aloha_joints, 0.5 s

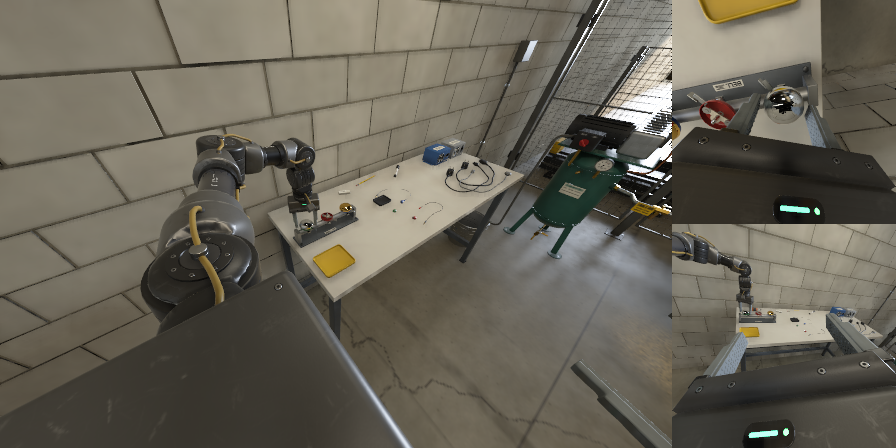R joints 89 54 -94 144 -1 -18 -116, 414 -43 406, 31 95 -7, 88 -26 40, 110. L joints 83 79 -98 75 -76 2 151, 392 680 84, 0 0 -100, -91 41 0, 63. Torso joints 776. Camera 99 69 661, 44 61 -66, 81 -58 0
[1.457, 1.383, -1.710, 1.306, -1.320, 0.040, 2.644, 0.57, 1.557, 0.948, -1.638, 2.510, -0.012, -0.313, -2.031, 1.00, 0.776]

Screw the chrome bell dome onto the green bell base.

[1.524, 1.383, -1.800, 1.313, -1.298, 0.059, 2.007, 0.43, 1.557, 0.950, -1.638, 2.510, -0.012, -0.312, -2.032, 1.00, 0.777]
